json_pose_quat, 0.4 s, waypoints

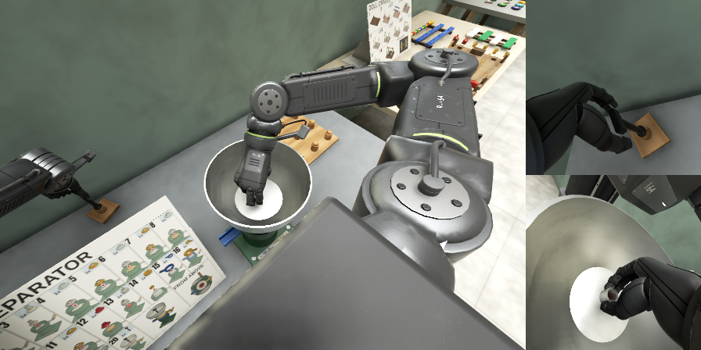R 289 -202 990, 1 0 -100, -51 86 0, 16, tips 13 25 105, 21 53 105, 5 53 105, -9 36 47, -18 35 43. L 681 137 887, 0 0 -100, -89 -45 0, 52, tips 13 -8 105, 20 -72 105, 5 -72 106, -8 -34 55, -18 -33 50. Base. Head -42 55. Camera 107 -50 1409, 42 -38 -82, -67 -74 0
{"right": {"position": [0.289, -0.202, 0.990], "rotation": [0.007, -0.266, 0.964, 0.000], "gripper": 0.016, "thumb": [0.013, 0.025, 0.105], "index": [0.021, 0.053, 0.105], "middle": [0.005, 0.053, 0.105], "ring": [-0.009, 0.036, 0.047], "little": [-0.018, 0.035, 0.043]}, "left": {"position": [0.681, 0.137, 0.887], "rotation": [0.001, -0.850, 0.526, 0.001], "gripper": 0.052, "thumb": [0.013, -0.008, 0.105], "index": [0.020, -0.072, 0.105], "middle": [0.005, -0.072, 0.106], "ring": [-0.008, -0.034, 0.055], "little": [-0.018, -0.033, 0.050]}, "base": [0.000, 0.000, 0.000], "head": [-0.736, 0.961]}

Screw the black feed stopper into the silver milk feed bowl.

{"right": {"gripper": 0.017, "thumb": [0.013, 0.024, 0.105], "index": [0.021, 0.054, 0.105], "middle": [0.005, 0.055, 0.105], "ring": [-0.008, 0.035, 0.047]}, "left": {"position": [0.682, 0.137, 0.888], "gripper": 0.030, "thumb": [0.013, -0.018, 0.105], "index": [0.020, -0.059, 0.105], "middle": [0.005, -0.060, 0.106], "ring": [-0.009, -0.034, 0.055], "little": [-0.017, -0.033, 0.050]}, "head": [-0.722, 0.960]}
